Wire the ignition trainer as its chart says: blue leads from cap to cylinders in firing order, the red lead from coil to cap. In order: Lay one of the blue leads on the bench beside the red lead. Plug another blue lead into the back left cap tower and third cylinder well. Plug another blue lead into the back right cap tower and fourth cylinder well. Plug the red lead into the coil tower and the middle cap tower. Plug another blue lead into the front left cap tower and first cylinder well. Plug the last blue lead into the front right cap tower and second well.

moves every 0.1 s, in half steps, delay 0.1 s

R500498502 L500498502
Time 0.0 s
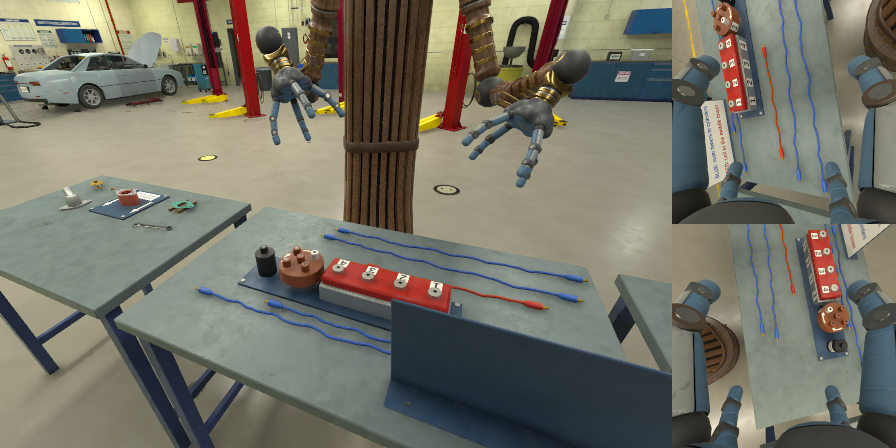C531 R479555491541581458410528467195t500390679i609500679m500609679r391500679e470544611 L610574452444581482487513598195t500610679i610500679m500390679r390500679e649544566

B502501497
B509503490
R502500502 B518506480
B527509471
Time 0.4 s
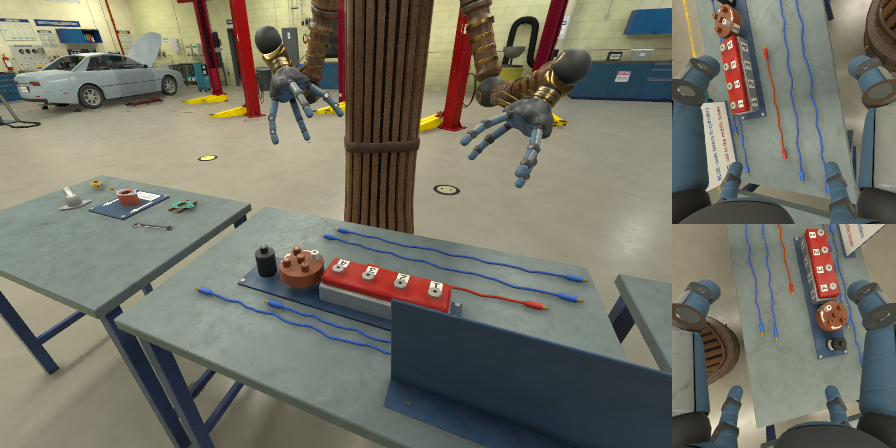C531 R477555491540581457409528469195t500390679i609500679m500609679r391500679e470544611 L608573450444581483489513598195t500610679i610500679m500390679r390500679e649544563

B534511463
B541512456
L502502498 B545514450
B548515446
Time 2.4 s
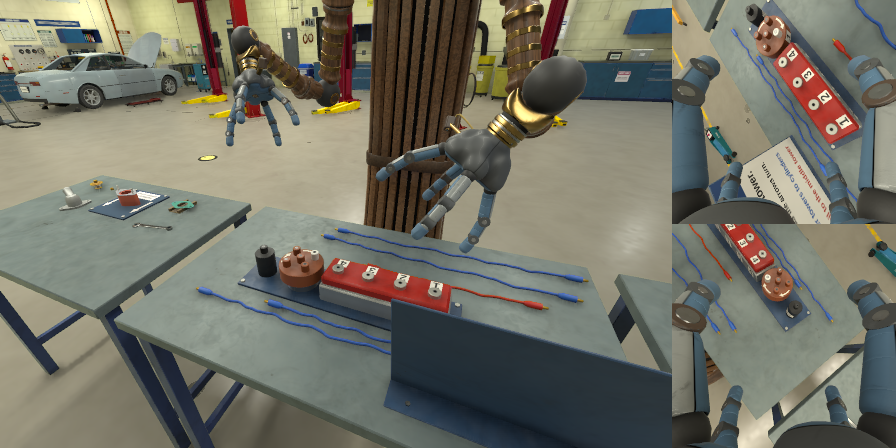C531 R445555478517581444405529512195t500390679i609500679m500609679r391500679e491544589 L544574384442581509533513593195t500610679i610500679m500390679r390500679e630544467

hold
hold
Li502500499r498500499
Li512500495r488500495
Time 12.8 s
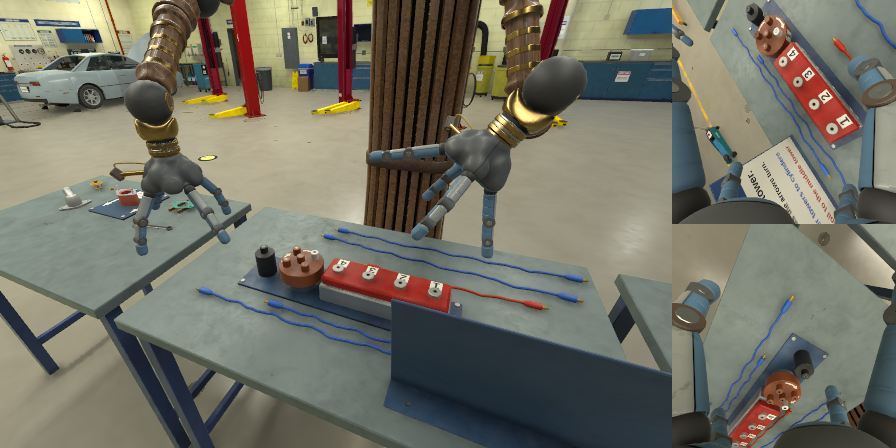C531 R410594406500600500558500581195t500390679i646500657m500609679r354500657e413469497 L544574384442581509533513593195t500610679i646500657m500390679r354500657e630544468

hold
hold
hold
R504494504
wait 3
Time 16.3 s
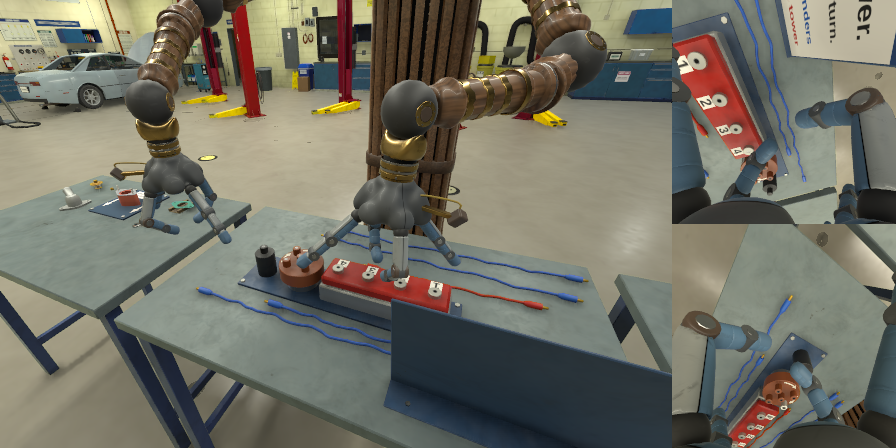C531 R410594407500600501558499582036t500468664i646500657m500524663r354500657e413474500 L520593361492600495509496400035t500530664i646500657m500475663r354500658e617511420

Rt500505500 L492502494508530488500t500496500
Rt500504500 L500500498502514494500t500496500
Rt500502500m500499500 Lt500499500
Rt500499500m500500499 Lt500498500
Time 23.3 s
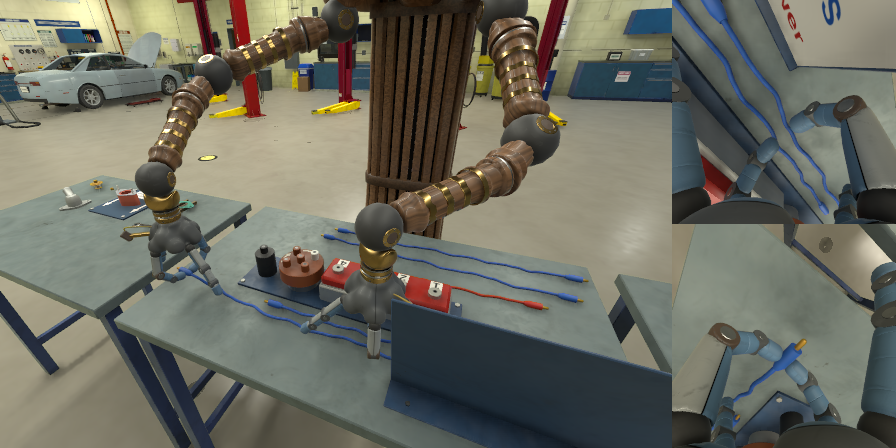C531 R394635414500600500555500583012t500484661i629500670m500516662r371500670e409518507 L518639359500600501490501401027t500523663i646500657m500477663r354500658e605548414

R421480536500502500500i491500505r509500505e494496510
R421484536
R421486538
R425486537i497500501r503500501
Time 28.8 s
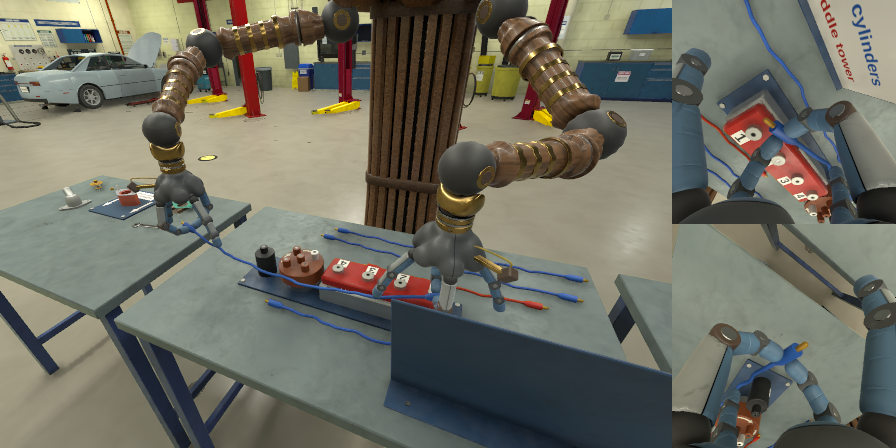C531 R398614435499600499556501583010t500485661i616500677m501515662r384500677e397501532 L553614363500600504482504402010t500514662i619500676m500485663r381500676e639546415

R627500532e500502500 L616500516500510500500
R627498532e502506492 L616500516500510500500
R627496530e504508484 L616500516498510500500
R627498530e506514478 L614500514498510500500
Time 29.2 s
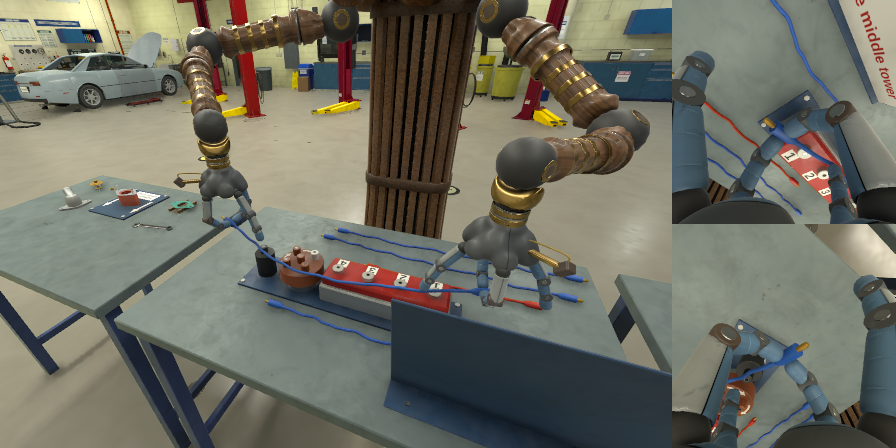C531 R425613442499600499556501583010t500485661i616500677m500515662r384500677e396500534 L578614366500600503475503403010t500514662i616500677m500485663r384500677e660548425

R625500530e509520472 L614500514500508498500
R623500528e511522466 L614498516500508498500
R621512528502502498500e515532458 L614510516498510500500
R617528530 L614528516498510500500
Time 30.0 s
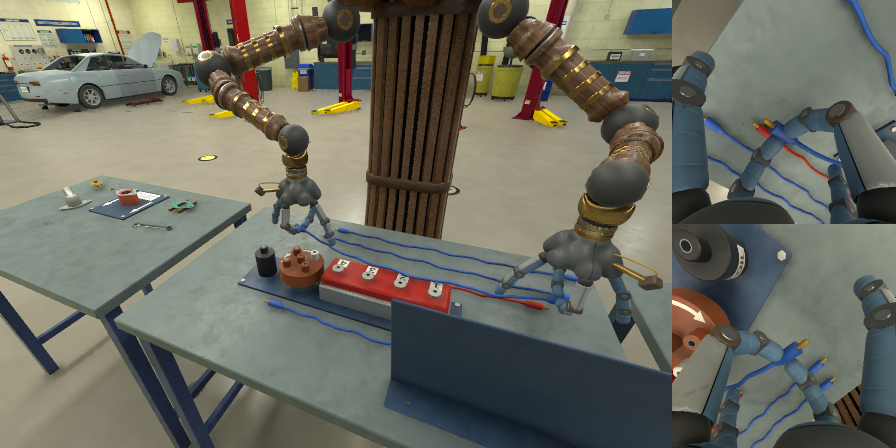C531 R473629453500600500557500582010t500485662i616500677m501515662r384500677e403516521 L622629371499600501463500407010t500514662i616500677m500485663r384500677e689550451

R516578506 L514576504
R506546506 L504546504
R500520504 L500520504
hold
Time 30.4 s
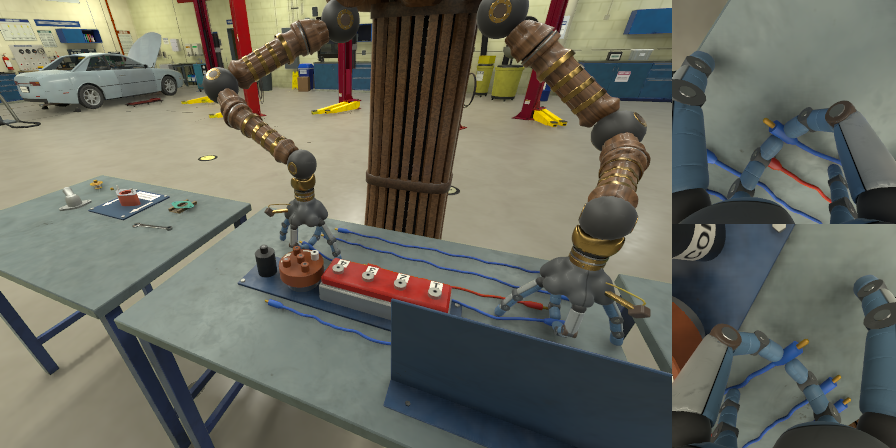C531 R476644453500600501557499582010t500485662i616500677m501515662r384500677e408528518 L625645372500600500462500408010t500514662i616500677m500485663r384500677e687555454

R500500502
L498498502
hold
hold
R500500502
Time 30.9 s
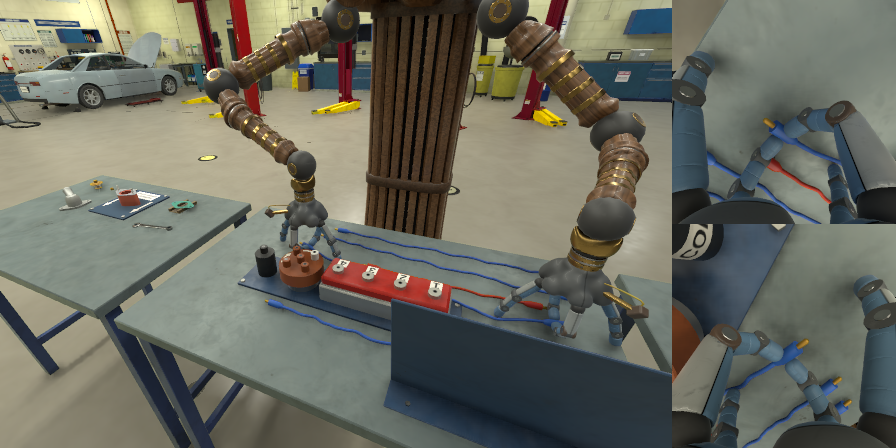C531 R476644453501600500557500582010t500485662i616500677m501515662r384500677e408528519 L625645372500600500462500407010t500514662i616500677m500485663r384500677e687556455

L496498502
hold
hold
L498496502
hold
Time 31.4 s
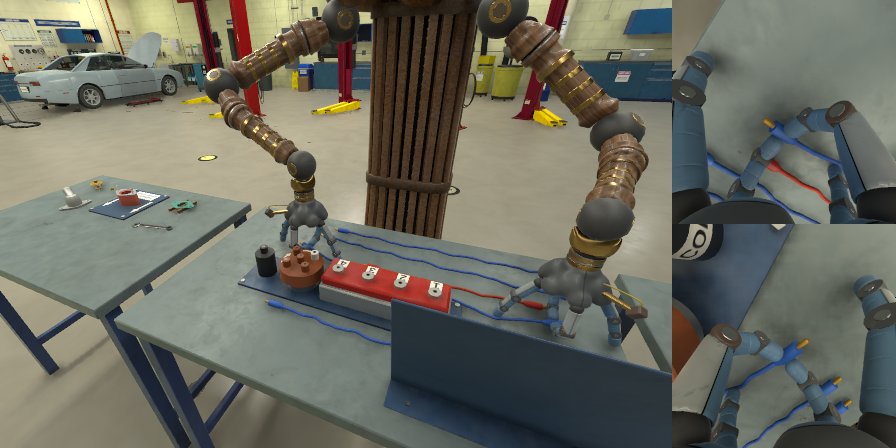C531 R476644453501600500557500582010t500485662i616500677m501515662r384500677e408528519 L625645372500600500462500407010t500514662i616500677m500485663r384500677e686556454

hold
Ri502500499m499494496r498500499 Li502500499m500507495r498500499
Rt500502499i513500493m499497498r487500493 Lt500498498i513500493m500504497r487500493
Rt500499500i517500491m499500500r483500491 L500500502t500501500i523500486m500500499r477500486
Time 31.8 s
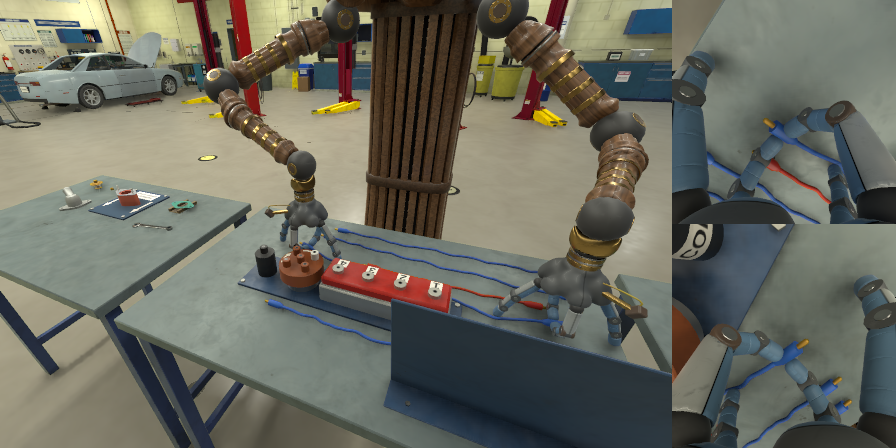C531 R476644453501600500557500582010t500485662i616500677m501515662r384500677e408528519 L625645372500600500462500407010t500514662i616500677m500485663r384500677e686556454

R500502502t500499501i522500486m499502501r477500486 Lt500503500i520500488m500499500r480500488
R500504502i519500487r481500487 L500500502i516500489r484500489
R498510502t500499501i514500489m500502501r486500489 L500504502500502500500i512500491r488500491
R498514502500500502500 L500506502
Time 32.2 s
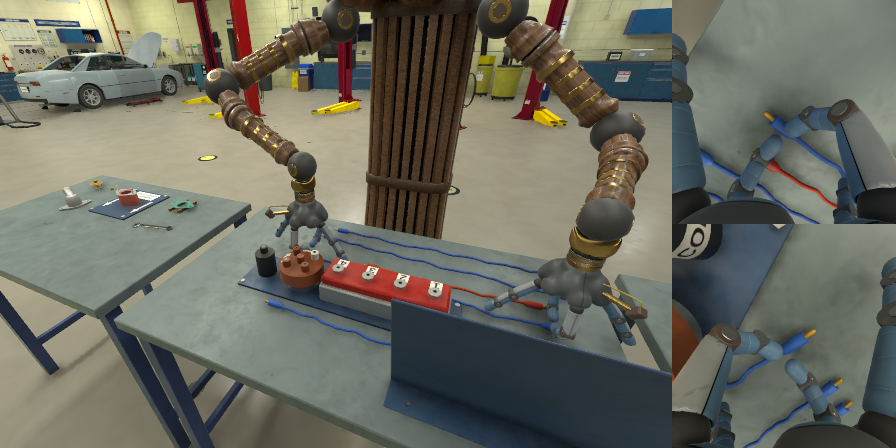C531 R476645453500600500557500582012t500484663i641500662m500516662r359500662e408529519 L625645372500600500462500408013t500517662i639500663m500484662r361500663e686556454

R498516500 L500506502
R498514500r497500497 L500504500
R498508502i503500497
R498504502i503500497 L500500502
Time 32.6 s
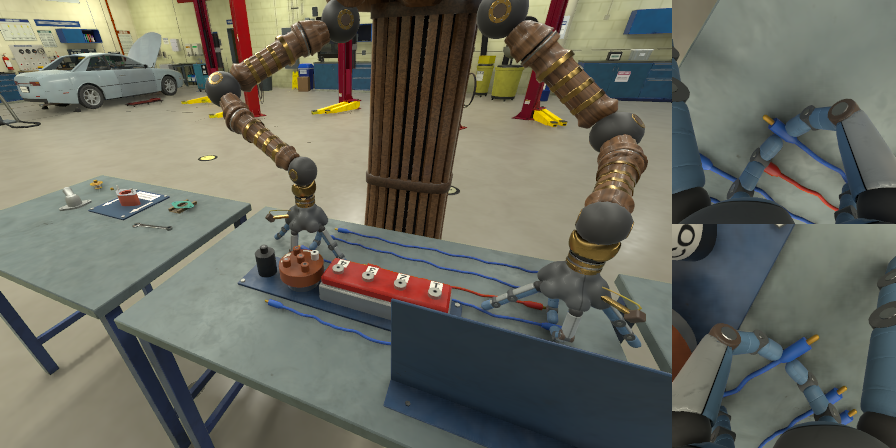C531 R476649453500600500557500582013t500484663i641500662m500517663r356500660e409530518 L625647371500600500461500408013t500517662i646500658m500484662r354500658e686556454

Ri503500497
Ri503500497
Ri506500494
hold
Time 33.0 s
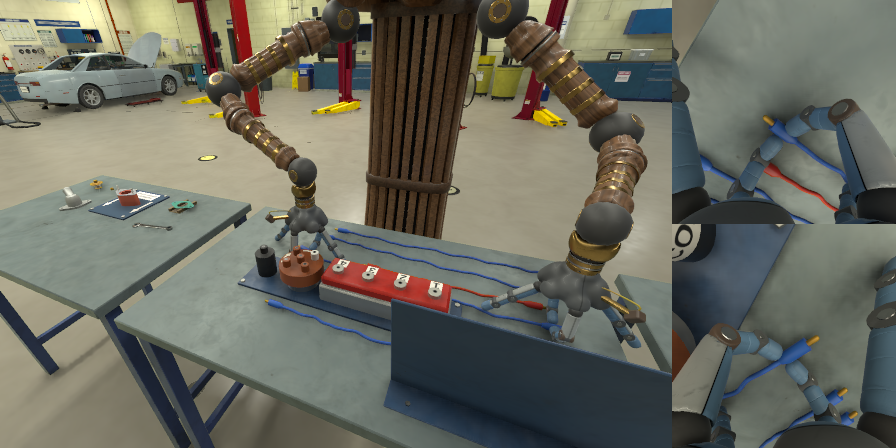C531 R476649453500600500557500582013t500483663i640500663m500517663r356500660e410531518 L625647371500600500461500408013t500517662i646500658m500484662r354500658e686556454

hold
hold
R498500504
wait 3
R498498502t500498500m500502500 Lt500502500m500497500
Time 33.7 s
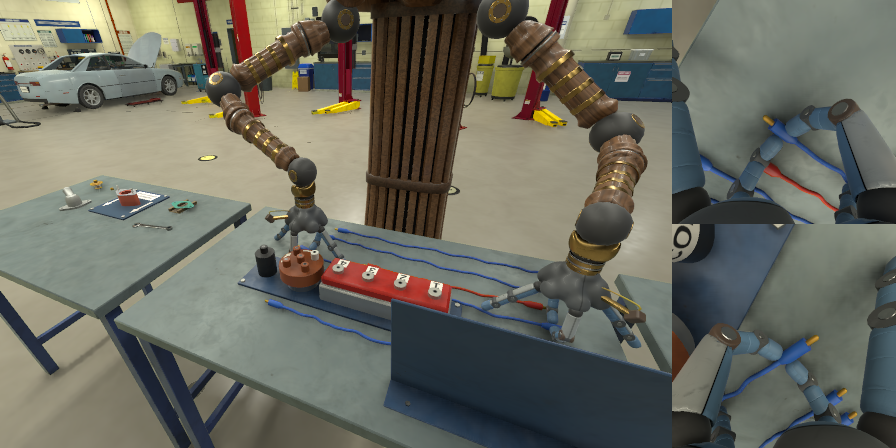C531 R475649453500600500557500582013t500484663i640500663m500517663r356500660e409531518 L625647371500600500461500408013t500517662i646500658m500484662r354500658e686556454

Rt500493500m500506500 Lt500506500m500493500
Rt500493500 L498496502
Rt500496500
R498494502500500502500
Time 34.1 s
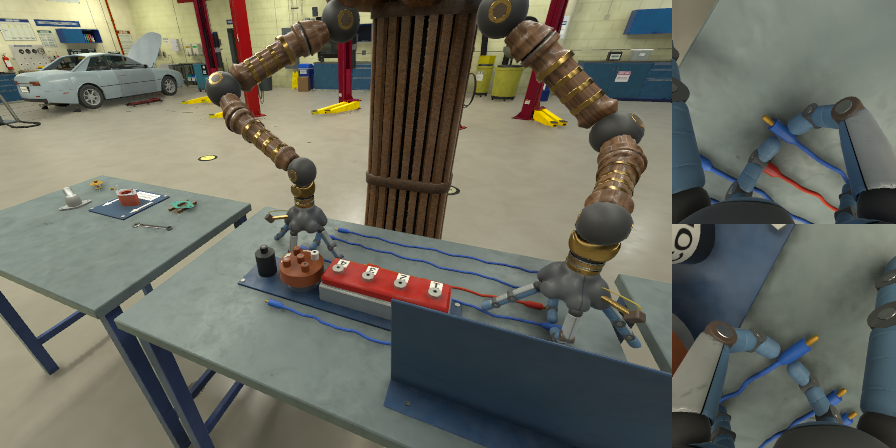C531 R475649453500600500557500582023t500478663i640500663m500521663r356500660e409531518 L625647371500600500461500408023t500522662i646500658m500479662r354500658e686556454

R498482502 L500492502
R500458502 L500470502
R500432504 L500448494
R500404504 L495452458500496500500
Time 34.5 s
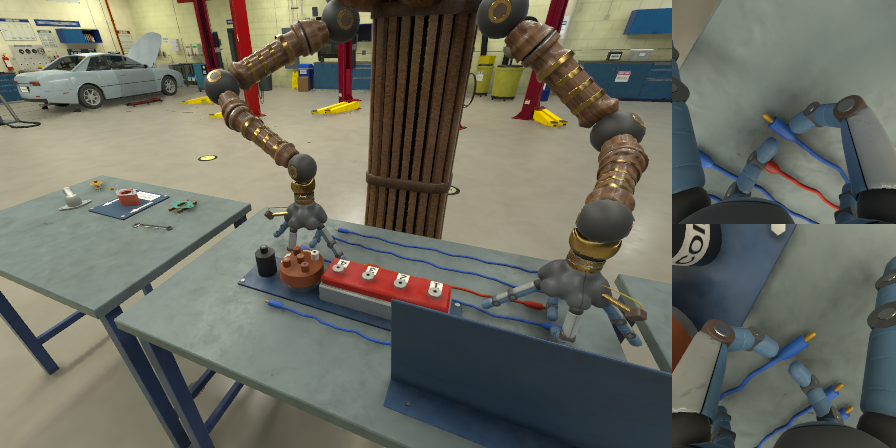C531 R475644453499600500557501582025t500477663i640500663m500523663r356500660e408528518 L624644371500600500461500408026t500523663i646500658m500477663r354500658e687555454

R500388498 L484468418500492502500
R488388476 L478484390500488500500
R475400452 L480490378500486500500
R461436423 L478484378500488500500
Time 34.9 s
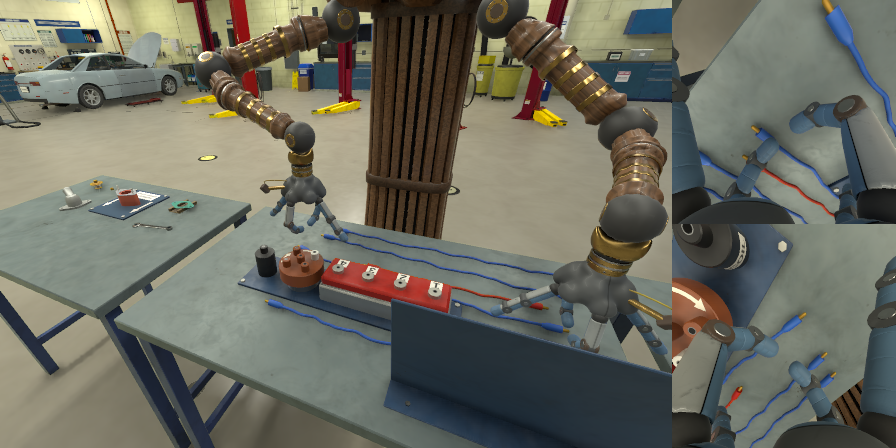C531 R474622451498600500557501582026t500477663i640500663m500523663r356500660e403515518 L622637355500600500466500406026t500523663i646500658m500477663r354500658e680550441

R450470401 L480478386498490500500
R444490389 L484496410496492500500
R444498389 L489518438496494500500
R446502389e529500441 L495522470
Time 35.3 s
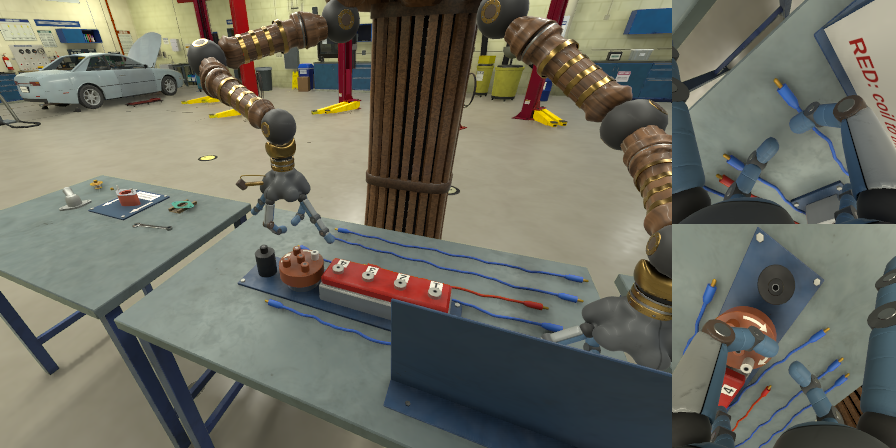C531 R464613431499600501557500582026t500477663i640500663m500523663r356500660e405509509 L618635330499600502474501403026t500523663i646500658m500477663r354500658e664543422

R446506391498498500500e535502435 L500512490
R450520401e539516439
R458540417e543530445 L502502504
R469558443e541540457
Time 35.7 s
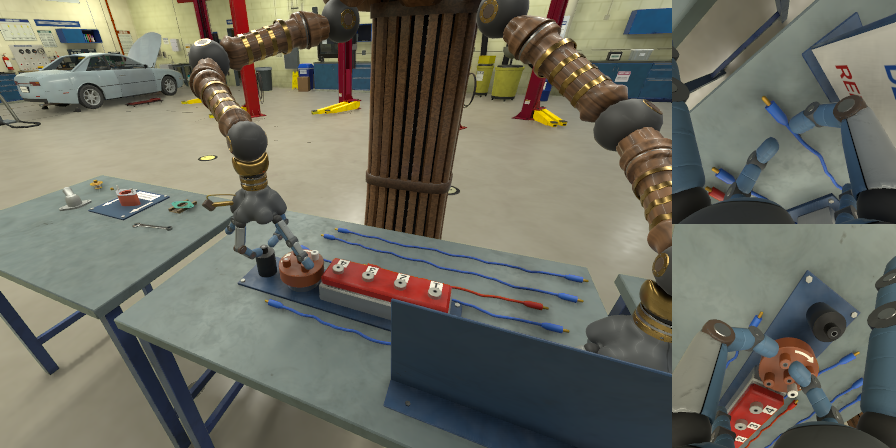C531 R452615407500600502556499583026t500477663i640500663m500523663r356500660e412510496 L617638326499600501475500403026t500523663i646500658m500477663r354500658e658542419

R481570470e535544471
R490576488496500502500e530546481
R494572496e528544487
R496556502e524538488
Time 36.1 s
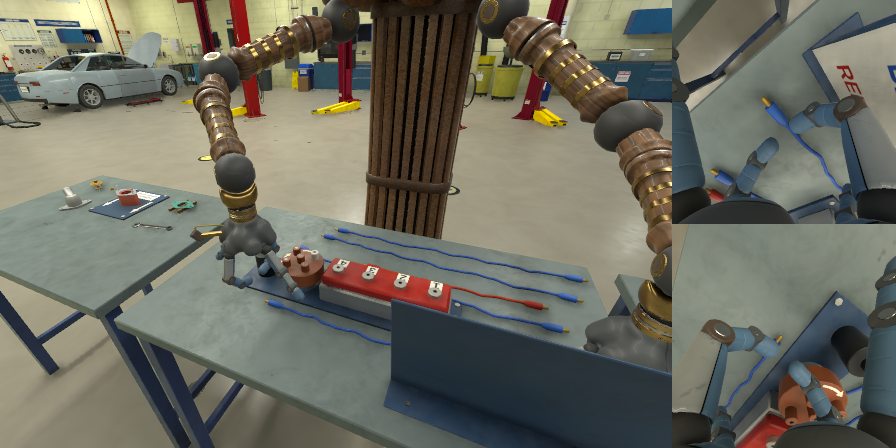C531 R448630397500600501556499583026t500477663i640500663m500523663r356500660e419518489 L617639326499600500475500403026t500523663i646500658m500477663r354500658e659543420

R498538504e518526492
R498518502e512514492
hold
hold
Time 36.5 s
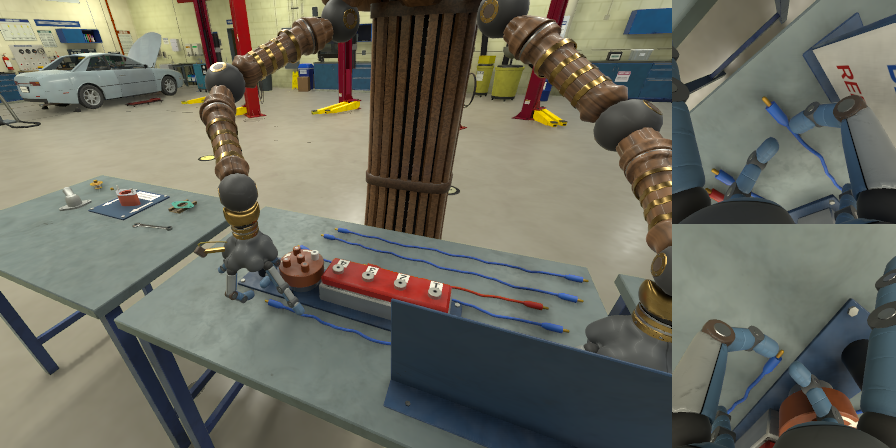C531 R447639397499600500556500583026t500477663i640500663m500523663r356500660e422523488 L617639326499600500475500403026t500523663i646500658m500477663r354500658e659542420

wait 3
L500496504
hold
hold
L500504502500498498500
L504512500
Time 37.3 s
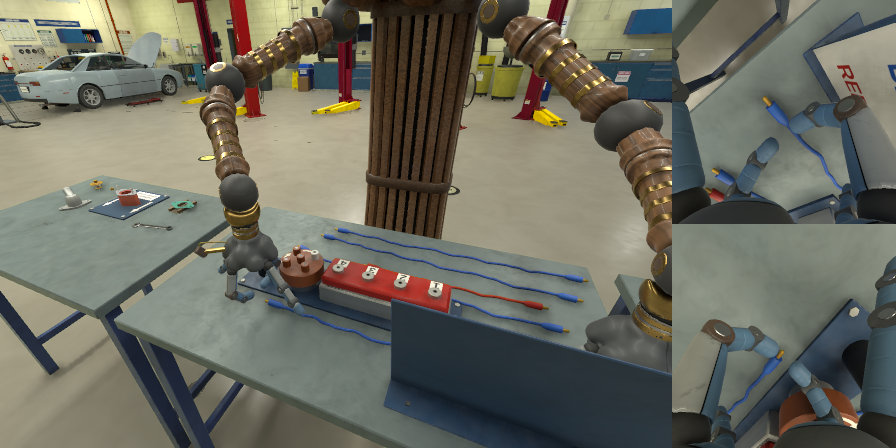C531 R447639397499600500556501583026t500477663i640500663m500523663r356500660e422523489 L617639326499600500475500403026t500523663i646500658m500477663r354500658e659542420

L506526498
L506536498498498498500
L504534500
L502524502
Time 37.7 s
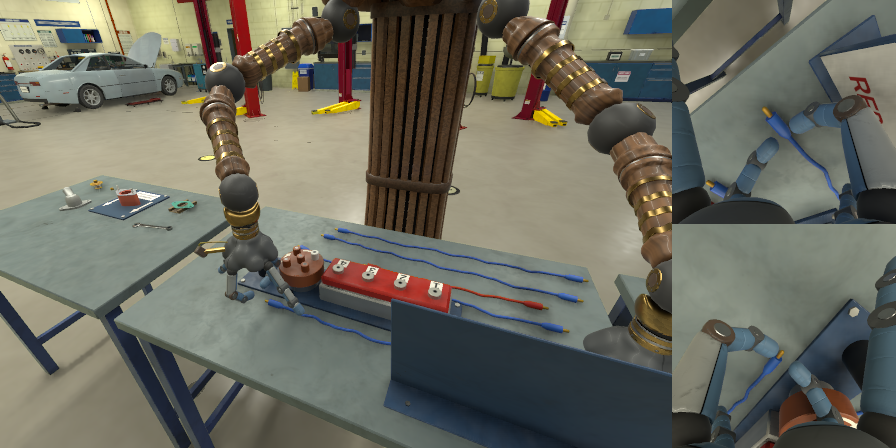C531 R447639397499600500556501583026t500477663i640500663m500523663r356500660e422523489 L619646325501600500477500403026t500523663i646500658m500477663r354500658e655544419

L500514502
L500506504
L500500504
hold
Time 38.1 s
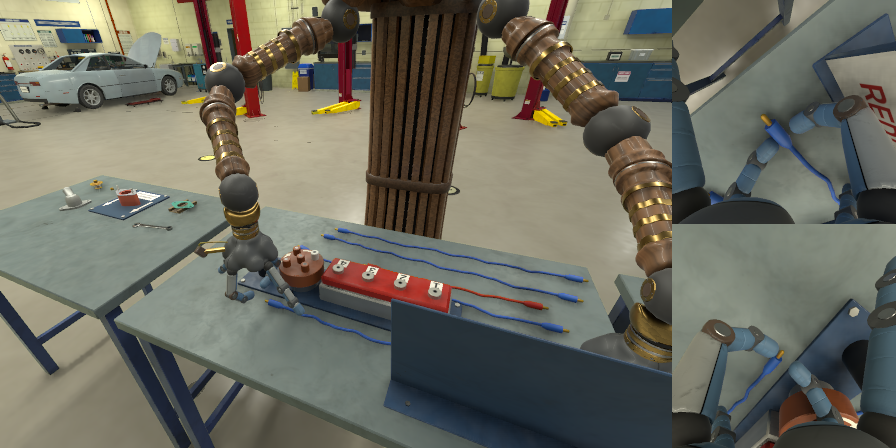C531 R447639397499600500556501583026t500477663i640500663m500523663r356500660e422523489 L619649325501600500477500403026t500523663i646500658m500477663r354500658e653545419

hold
L498500504
L498502504
hold
R500500502 Lt500500501
Lm499500501
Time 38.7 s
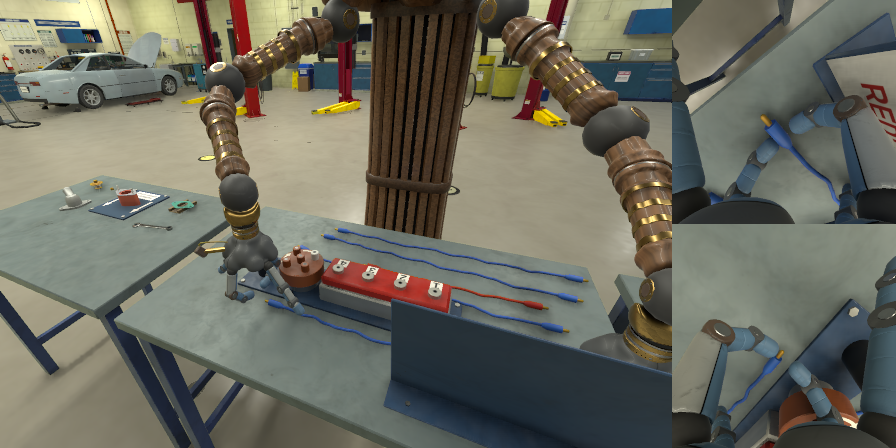C531 R447639397499600500556501583026t500477663i640500663m500523663r356500660e422523489 L619649325501600500477500403026t500523662i646500658m500477662r354500658e653545419

hold
Lt500498501m500502501
Lt500496501m500504501
L498500504
Lt500495500m500504500
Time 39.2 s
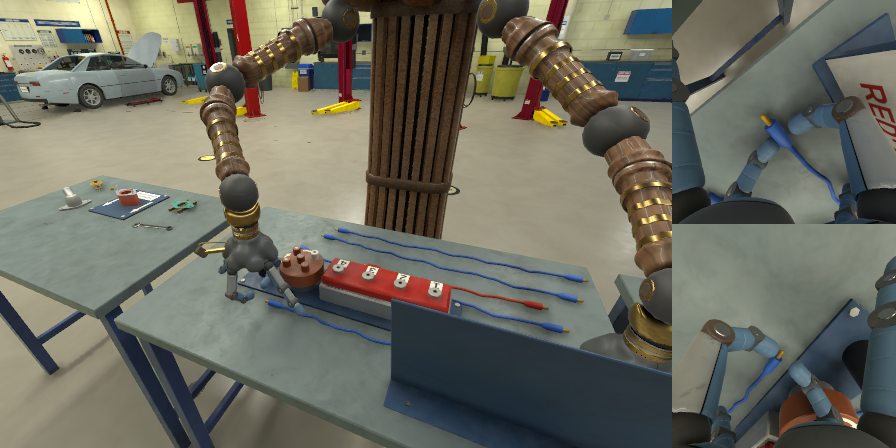C531 R447639397499600500556501583026t500477663i640500663m500523663r356500660e422523488 L619649325501600499477500403022t500520663i646500658m500479662r354500658e653545419

L498502504t500495500m500505500
Lt500495500
Lt500500499m500501499
Lt500499498i498500502m500504497r503500502
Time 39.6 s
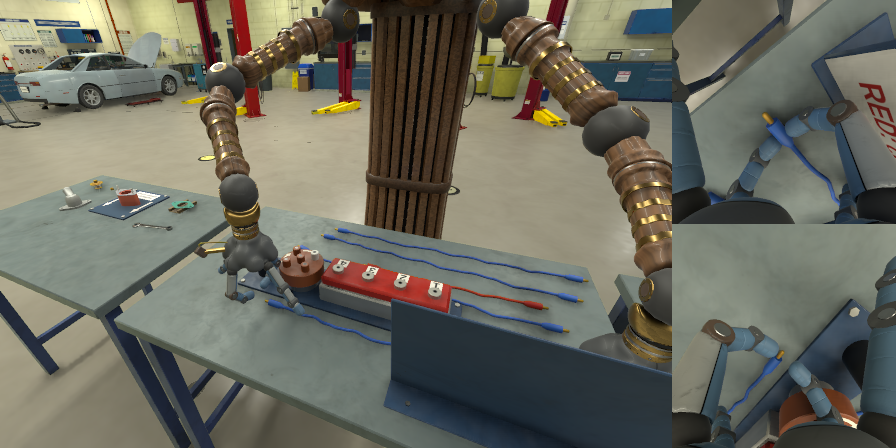C531 R447639397499600500556501583026t500477663i640500663m500523663r356500660e422523488 L618649325501600499477500403013t500515663i646500658m500483663r354500658e653545419

Lt500497496i493500506m500507494r507500506
L498500504i492500507r508500506
R500498504500502498500 L494494506i492500507m500506496r508500506
R502498504 L488488510i492500506r508500506
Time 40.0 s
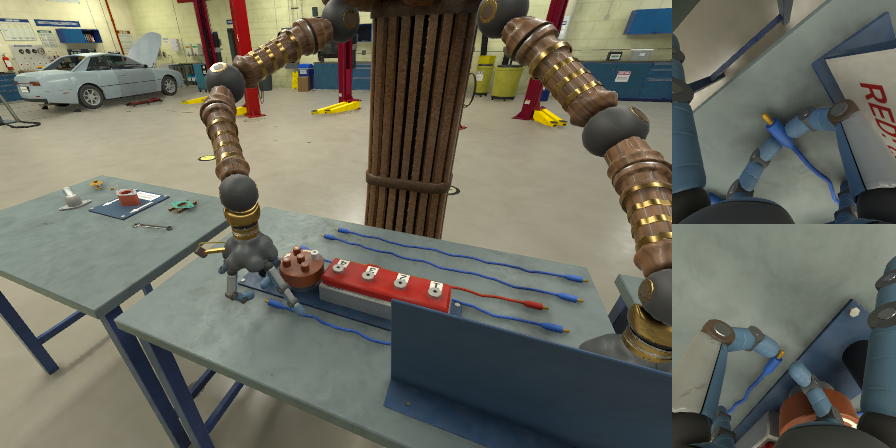C531 R447639397499600500556501583026t500477663i640500663m500523663r356500660e422523488 L618649325501600500477500403012t500516661i641500662m500484661r358500661e653545419

L474482515i492500506m500506497r508500506
L462478519500500498500i493500505r508500505e494494494
L452480521i494500504r508500505e488496492
L452484521i497500502r508500505e484500494
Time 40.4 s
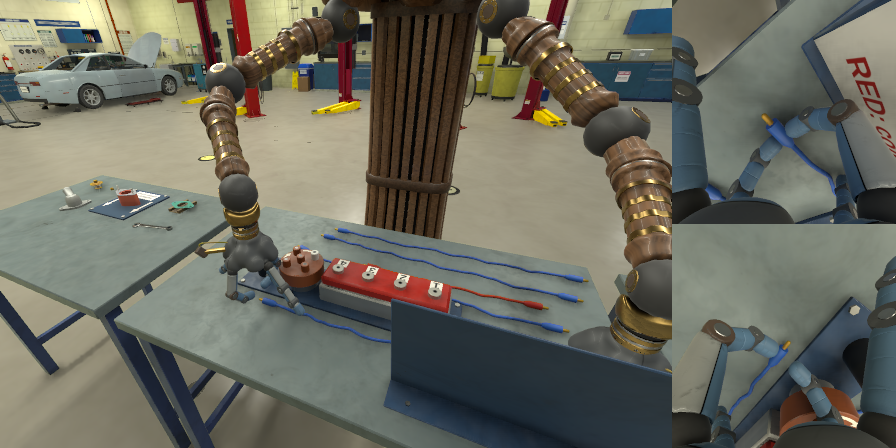C531 R448639397500600500557500582026t500477663i640500663m500523663r356500660e422524489 L613647327501600499477500403012t500516661i632500669m500484661r368500668e654545420

L464492519500500500500t500496498i498500501r508500505e484502496
L478494512i498500501r509500505
hold
Li496500502m500507496r506500503
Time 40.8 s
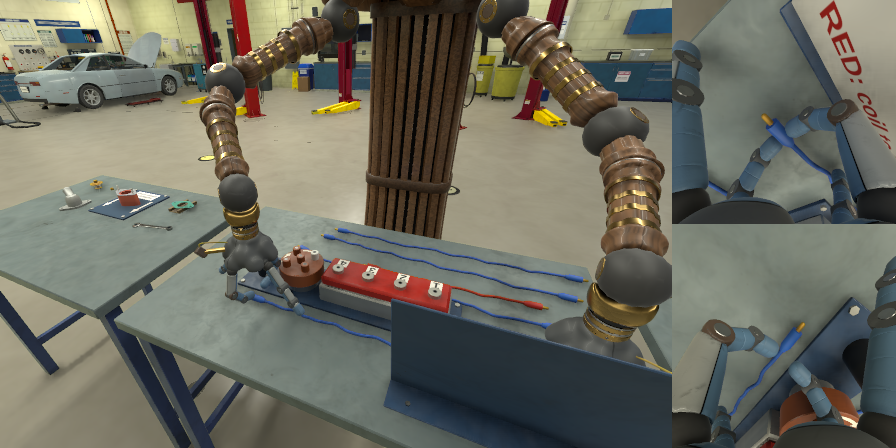C531 R447639397500600500557500582026t500477663i640500663m500523663r356500660e422523489 L605645331502600499477500403012t500515662i628500672m500484662r377500674e654546420

hold
Li496500502r504500501
R498500504 Li496500502
R492512506
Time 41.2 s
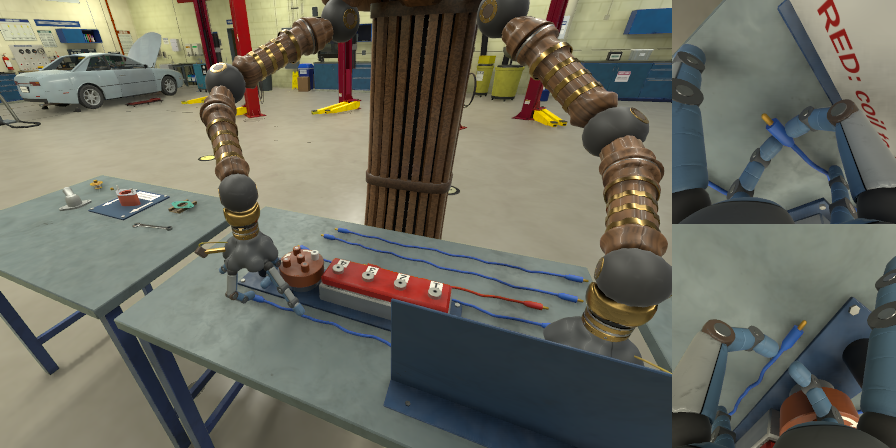C531 R447639397500600500557500582026t500477663i640500663m500523663r356500660e422523489 L605645331501600499477500403012t500515662i624500674m500484662r383500677e654546420

R488526510 Li496500502
R490532508500498500500
R494532502
R490518488498500500500
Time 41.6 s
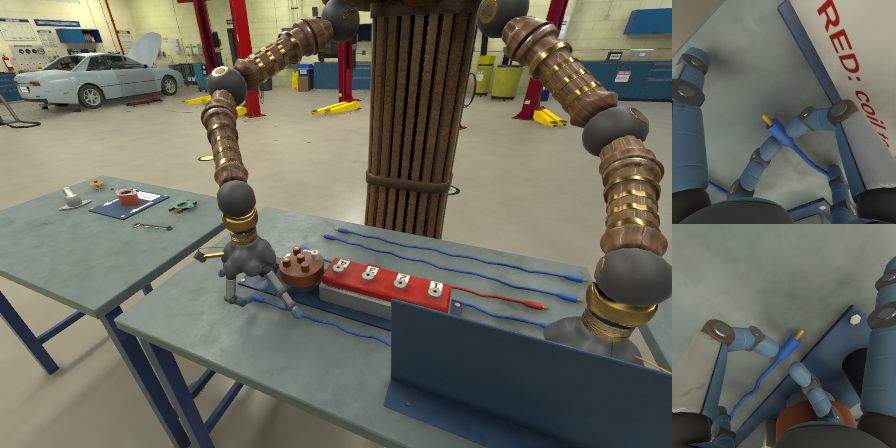C531 R445644398500600501556499583025t500477663i640500663m500523663r356500660e423526489 L605645331501600499477500403012t500515662i620500676m500484662r385500677e654546420

R488504476 Li498500501
R489502474
R490508480
R494512490
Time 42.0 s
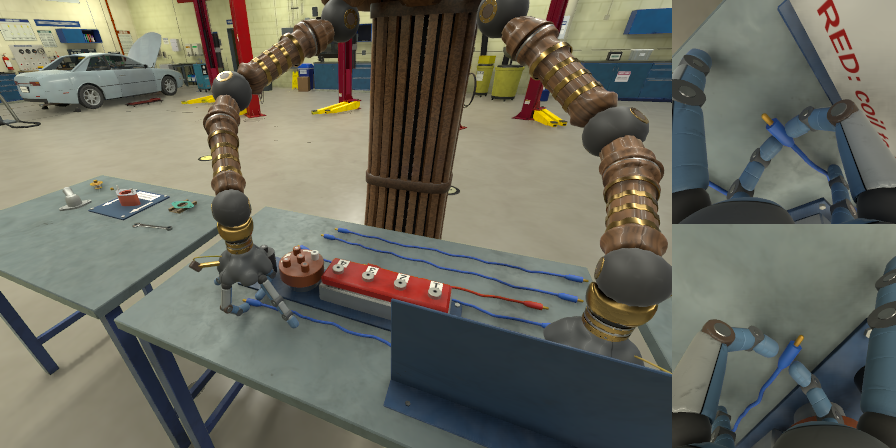C531 R443647393500600500556500583026t500477663i640500663m500523663r356500660e427529486 L605645331501600499477500403012t500515662i618500676m500484662r385500677e654546420

R498512500
hold
R500500504
L498498504
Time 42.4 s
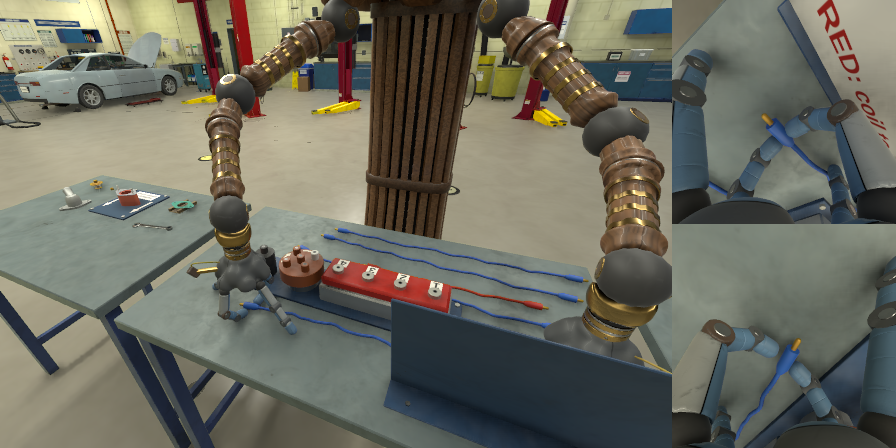C531 R442649392500600500556500583025t500478663i640500663m500522663r356500660e429530485 L605645331501600499477500403012t500515662i618500677m500484662r385500677e654546420

hold
Rt500502500m500498500r498500498
R502502502t500505500m500495500
hold
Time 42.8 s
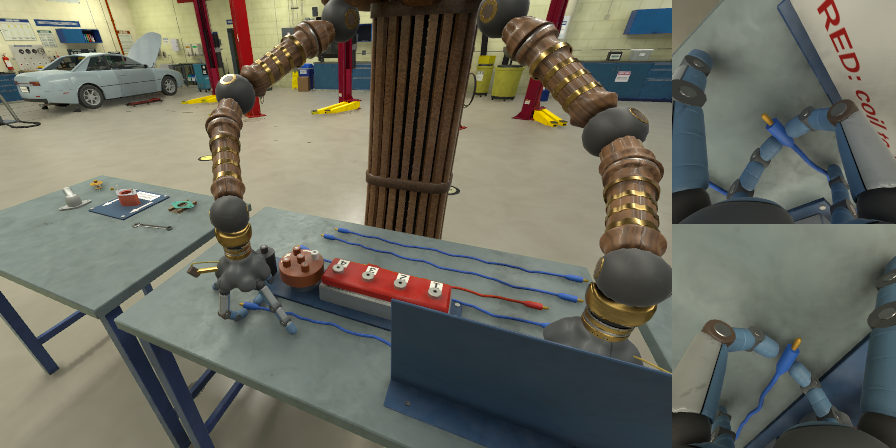C531 R442649392500600500556500583023t500479662i640500663m500522662r357500660e429530485 L605645331501600499477500403012t500515662i618500677m500484662r385500677e654546420

R502502502t500504501m500496501
Rt500504501m500496501
Rt500501499i505500496m500498499
Rt500502497i502500498m500496496r500500499
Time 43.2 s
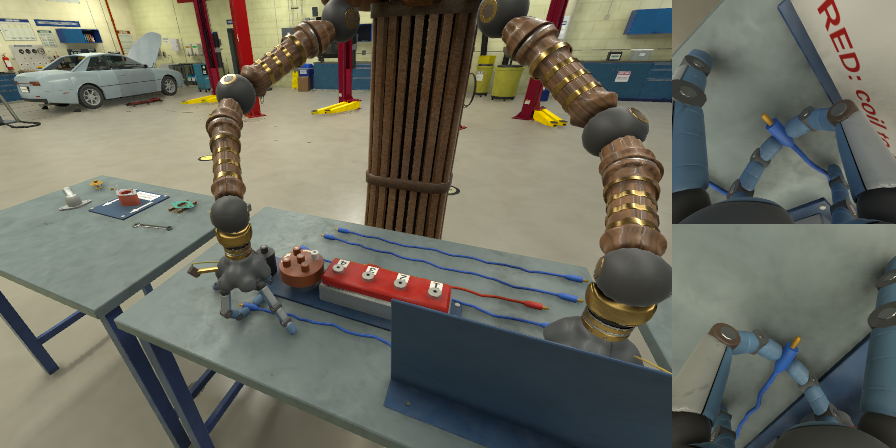C531 R443649392500600500556500583014t500484663i640500662m500518663r357500661e429530484 L605645331501600499477500403012t500515662i618500677m500484662r385500677e653546420

Rt500503496i497500502m500493494r505500504
R500502502i493500506r508500506
Ri492500506m500494497r508500506
Rt500504498i492500506r508500506
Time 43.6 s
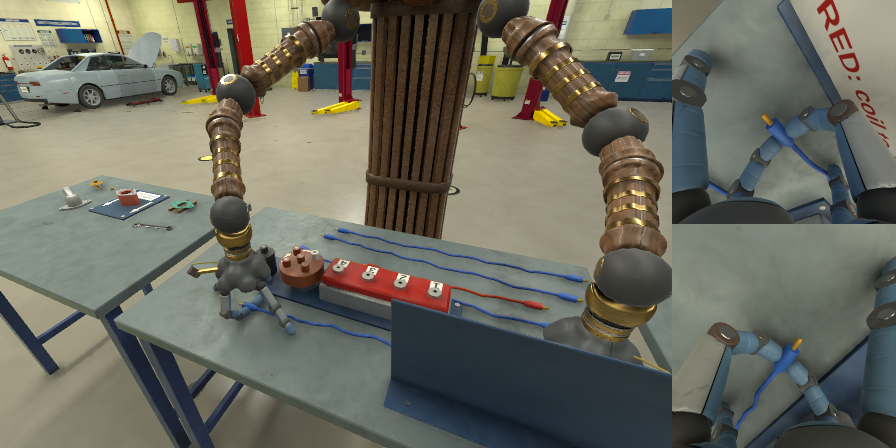C531 R443649391500600500556500583013t500483661i639500664m500516661r362500665e429530484 L605645331501600499477500403012t500515662i618500677m500484662r385500677e653546420

R500500504500502500500i492500506m500494497e506498490 L500496502500496500500t500495497m500508495
R500492504500504500500i492500506r506500504 L498494502500490500500
R498472504502508510500t500504498m500493496 L498486504494482494500
R500454504504512522500r503500502 L498476504488476484500
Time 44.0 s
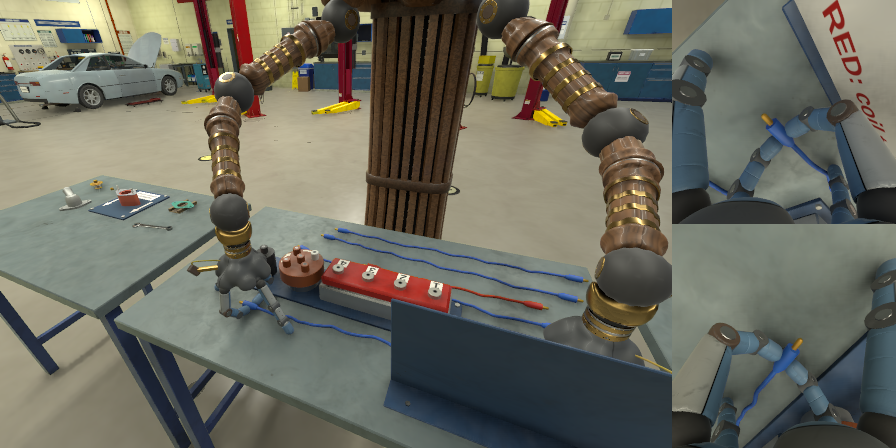C531 R443647392499600500558501581013t500484662i633500668m500516661r370500670e428529484 L605644330502600499483499402012t500515662i618500677m500484662r385500677e654546420

R502448502505508532500 L500466504481482474500
R502452502507504540500 L500460504477494468500
R502456502505500544500t500505497m501493496e539458443 L500460504475500466500
R502458502503498544500e543464445 L498460504473500465500
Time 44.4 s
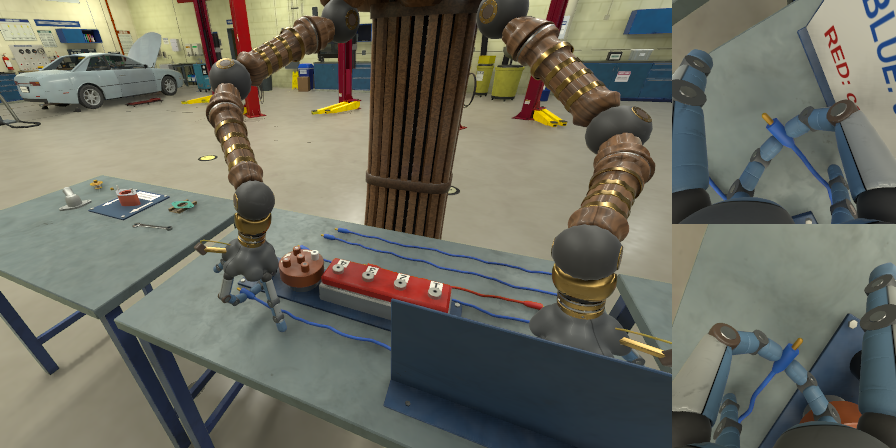C531 R442637392474597504560513579012t500484662i630500671m499516661r374500673e429520478 L605637331522596485491486401012t500515662i618500677m500484662r385500677e656546420

R500462502499500544500e547474447 L498460504469498467500
R500466504497502546500 L498464504469496467500
R500466504495504546500 L500466504469494469500
R502470502495506544500 L500468502467494469500
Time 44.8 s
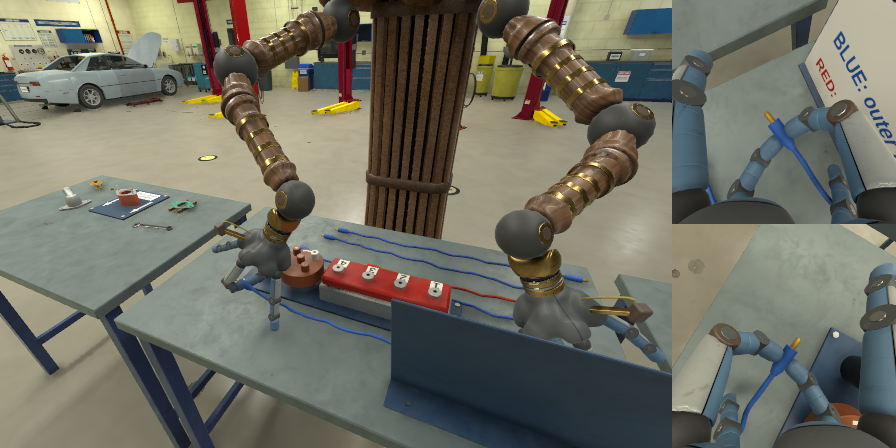C531 R441628392443582503553534578012t500485662i630500671m500516662r374500673e437513468 L606628330545582464488466407012t500515662i618500677m500484662r385500677e655544419

R498470504495508544500 L500470502467492471500
R498470504493510542500 L500470502467488471500
R496468504491514542500 L504468502467484473500
R494468506491516540500 L502466502468484475500
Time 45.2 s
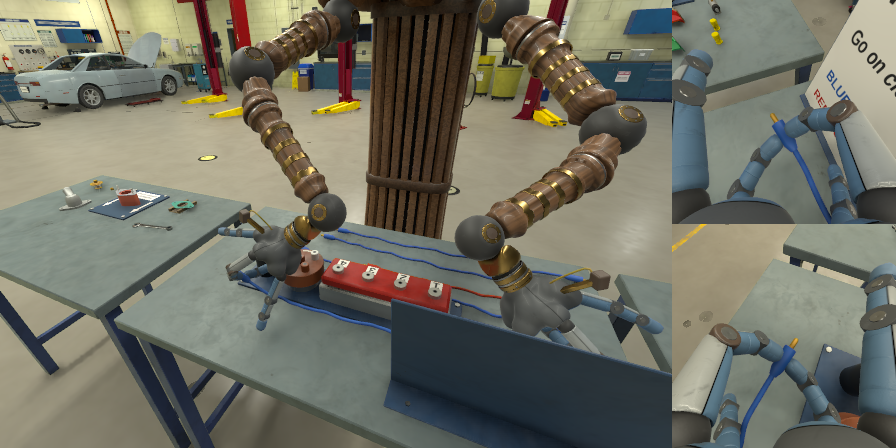C531 R440621392420561504544553572011t500485662i630500671m500515661r374500673e449514460 L607621329563560450485446417010t500515662i618500677m500485662r385500677e648544416

R496476506495512530500 L502474502476488482500
R498486504498508518500 L502484502488492488500
R498492504t500505497i499500500m500493495 L502492502494496494500
hold
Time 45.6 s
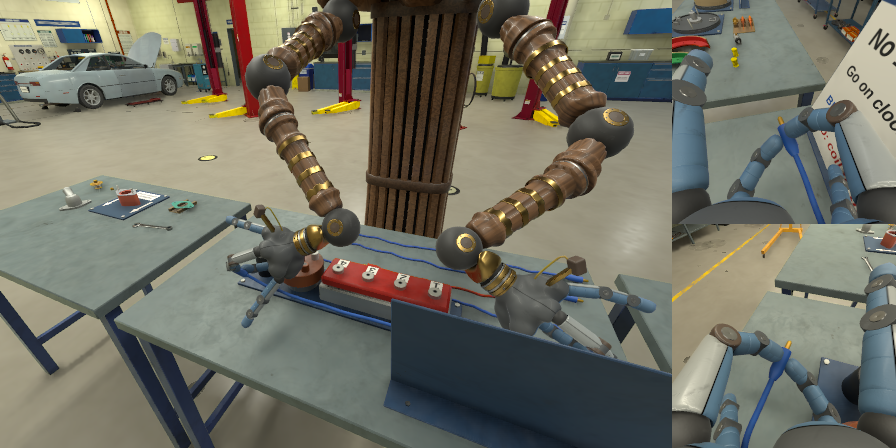C531 R439616392411545509539564567010t500485661i630500671m500515662r374500673e460518456 L608616329573544448485436424010t500514662i618500677m500485662r385500677e641545415

hold
Ri496500502m500492495
Ri493500504
hold
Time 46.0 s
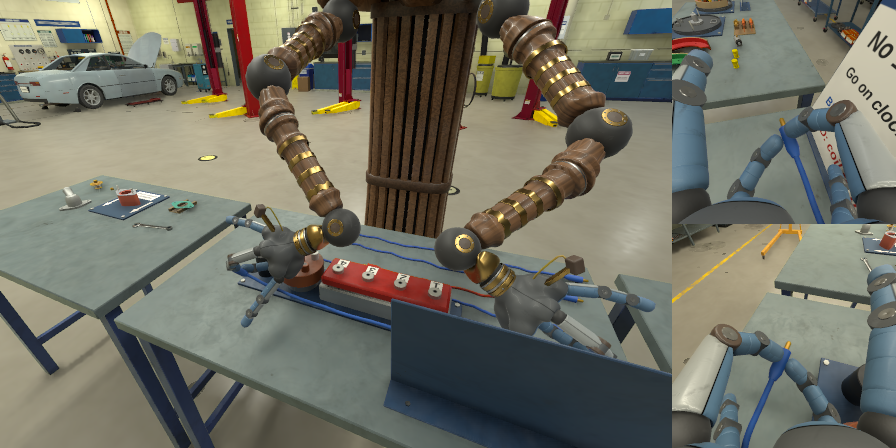C531 R439616392411544509538564567010t500485662i627500672m499515662r374500673e460518456 L608616329573544448485436425010t500514662i618500677m500485662r385500677e640545414

Ri494500503
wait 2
Ri497500501
L500498502
hold
Ri498500501
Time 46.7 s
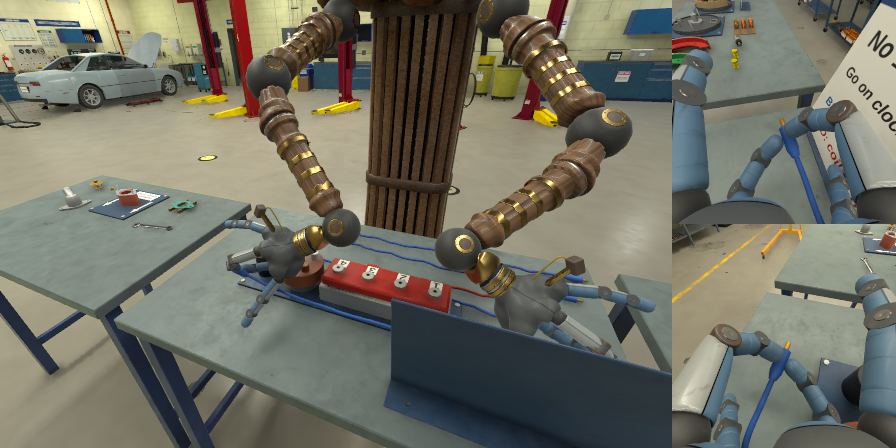C531 R439616392411544509538564567010t500485662i617500677m499515662r374500673e460518456 L608616329573544448485436425010t500514662i618500677m500485662r385500677e640545414

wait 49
Rt500506496i501500499m501490493r496500497 Lt500494496i500500499m500510493r498500500
Rt500510493i503500498m501484488r495500497 Lt500490493i501500499m500516488r497500499
R498496504496500498500t500512491i502500499m501481485r496500497 L500494504498500502500t500488491i500500499m500519485r498500500
R498492504490500496500i501500500m501480484 L498490504496500508500r501500500
R498482504474502492500t500513490i499500501r498500498e466476509 L496482504492502522500t500487490i498500501m500520484
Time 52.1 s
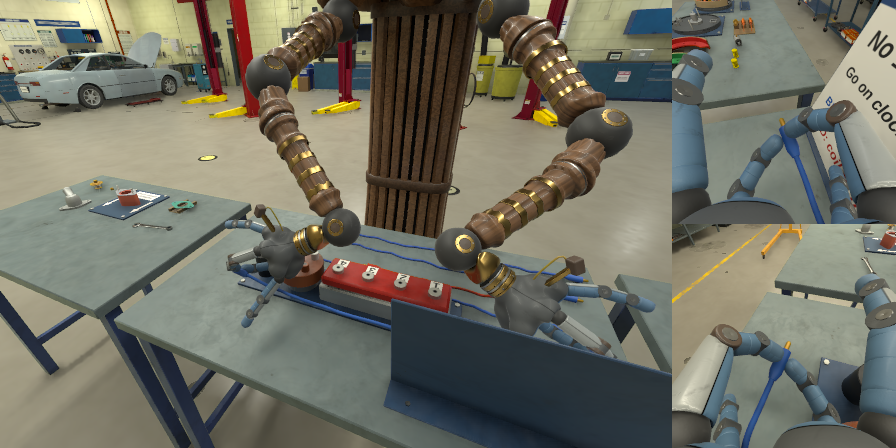C531 R439616392411545508539564566010t500486662i617500676m499515662r373500672e459518456 L608616329573544448485435425010t500514662i618500676m500484662r382500676e641545415

R498474504460502487500i498500501e446464517 L494474506487504536500r502500501
R498470504454502485500 L496470508485506542500
R500474508452504483500 L494472510485506542500e569502531
R502476512452506483500 L496474516487504542500
